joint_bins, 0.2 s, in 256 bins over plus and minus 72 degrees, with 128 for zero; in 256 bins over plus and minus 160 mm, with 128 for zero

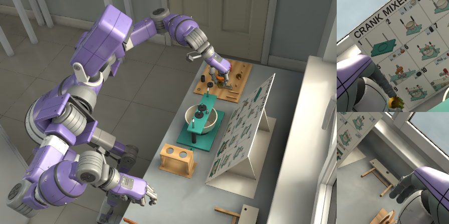R joints 151 99 -82 114 94 -87 11, 405 -432 253, 0 0 -100, 100 9 0, 69, tips 15 5 124, 24 89 126, 6 89 126, -10 40 66. L joints 128 53 -79 105 71 -75 42, 590 182 188, 1 0 -100, -98 19 -1, 7, tips 15 -32 124, 16 -64 125, 6 -45 64, -10 -42 56. Torso joints 306. Base. Camera 696 -944 1287, -20 63 -75, 98 20 -8

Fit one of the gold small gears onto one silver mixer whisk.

128 128 128 128 128 128 128 184 128 128 128 128 128 128 128 128 128 128 128 128 131 120 130 134 127 120 140 0 128 128 128 128 128 128 128 128 128 128 128 128 128 128 128 128
